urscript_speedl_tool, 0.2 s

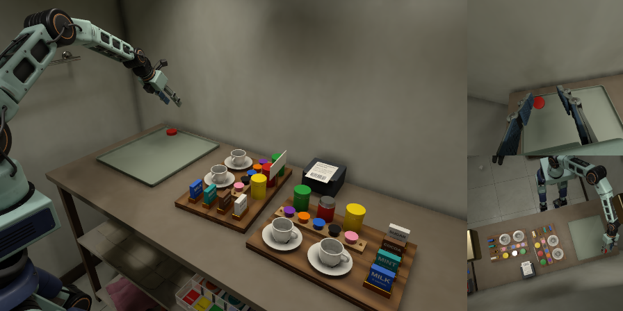R -279 457 1328, 33 78 54, 86 -1 -51, 59. Base. Camera 1424, -1 49 87, 100 1 0

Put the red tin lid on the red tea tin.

speedl(in_tool([-0.062, -0.128, 0.146, 0.11, 0.06, -0.13]), a=5)
rq_move(146)
set_base([0.000, 0.000, 0.00])
